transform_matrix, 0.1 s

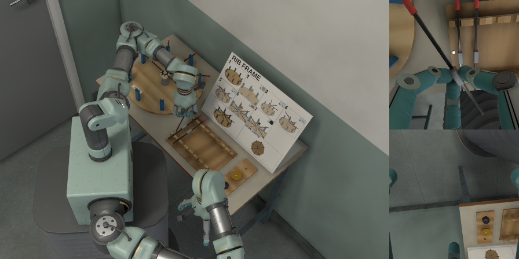R 327 -132 225, 0 0 -100, 0 100 0, 142, tips 0 -82 147, 71 41 147, -71 41 147. L 305 369 112, 1 -1 -100, 89 -46 1, 7, tips 0 14 146, 8 -6 144, -8 -6 144. Base. Camera 188 -698 1592, 9 55 -83, 100 -9 4
right matrix: -1.000 0.001 -0.002 0.327 0.001 1.000 -0.001 -0.132 0.002 -0.001 -1.000 0.225; gripper: 0.142; thumb: 0.000 -0.082 0.147; index: 0.071 0.041 0.147; middle: -0.071 0.041 0.147
left matrix: 0.464 0.886 0.006 0.305 0.886 -0.464 -0.006 0.369 -0.002 0.008 -1.000 0.112; gripper: 0.007; thumb: 0.000 0.014 0.146; index: 0.008 -0.006 0.144; middle: -0.008 -0.006 0.144
base: 0.000 0.000 0.000

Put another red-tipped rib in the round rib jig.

right matrix: -1.000 0.001 -0.001 0.327 0.001 1.000 -0.001 -0.131 0.001 -0.001 -1.000 0.226
left matrix: -0.041 0.999 -0.004 0.264 0.999 0.041 0.000 0.435 0.001 -0.004 -1.000 0.126; gripper: 0.000; thumb: 0.000 0.006 0.143; index: 0.003 -0.002 0.141; middle: -0.003 -0.002 0.141
